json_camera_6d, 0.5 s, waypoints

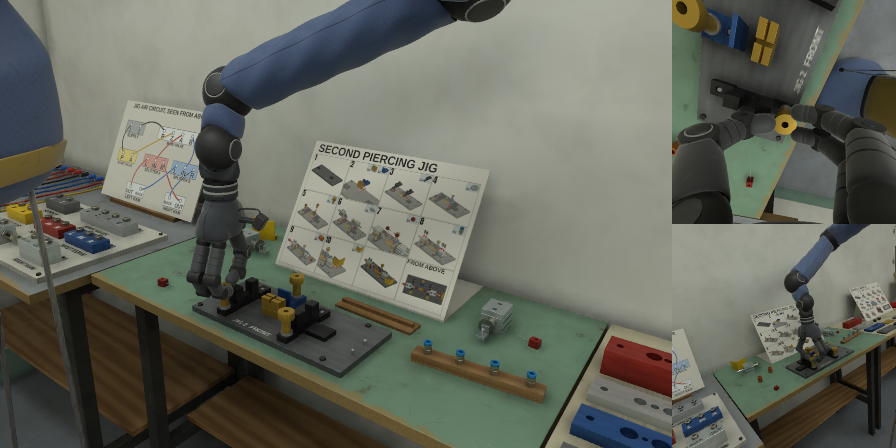R -203 121 1017, -2 94 33, -35 30 -89, 17, tips 0 -21 158, 15 17 160, -15 20 160. Base. Camera 521, 2 -94 -34
{"arm": {"position": [-0.203, 0.121, 1.017], "rotation": [0.936, 0.134, -0.324, -0.350, 0.302, -0.887], "gripper": 0.017, "thumb": [0.000, -0.021, 0.158], "index": [0.015, 0.017, 0.160], "middle": [-0.015, 0.020, 0.160]}, "base": [0.000, 0.000, 0.000]}

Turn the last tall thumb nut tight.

{"arm": {"position": [-0.205, 0.120, 1.017], "rotation": [0.267, 0.325, -0.907, -0.963, 0.073, -0.258], "gripper": 0.002, "thumb": [0.000, -0.015, 0.154], "index": [0.015, 0.011, 0.157], "middle": [-0.015, 0.011, 0.156]}, "base": [0.000, 0.000, 0.000]}
